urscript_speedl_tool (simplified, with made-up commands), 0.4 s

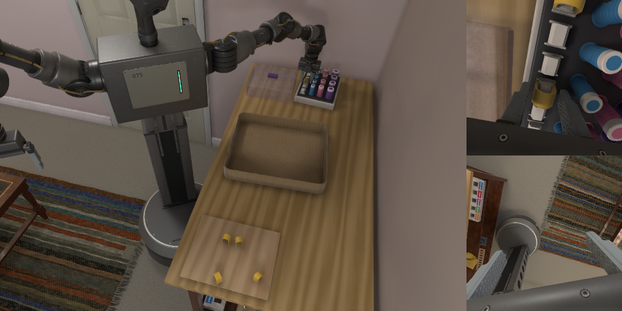R -588 722 576, 0 100 0, -96 0 -29, 110. L 408 1119 1531, 0 100 0, 94 0 -35, 39. Base. Camera 1194, 0 75 66, 100 -1 0

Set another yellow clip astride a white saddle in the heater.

right: speedl(in_tool([0.000, 0.001, 0.000, 0.00, 0.00, 0.00]), a=5)
right: rq_move(0)
left: speedl(in_tool([-0.050, 0.002, -0.155, 0.00, 0.00, 0.00]), a=5)
left: rq_move(164)
set_base([0.000, 0.000, 0.000])
